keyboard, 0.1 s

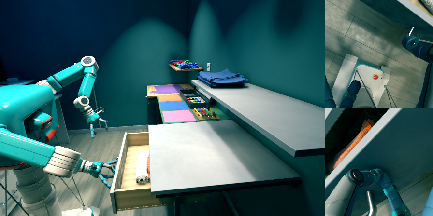R -270 612 729, 93 36 8, -36 93 -3, 0, tips 0 -1 121, 95 0 109, 0 8 124, -95 0 109. L -415 486 986, 41 91 0, 90 -41 -16, 80, tips 0 47 123, 96 0 108, 0 -47 123, -93 0 111. Base. Camera 1298, -1 33 94, 100 3 0

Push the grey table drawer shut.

R> d10 w1 l1 thumb 0 10 -9 index -1 0 0 middle 0 -11 -15 ring 4 0 3 L> x1
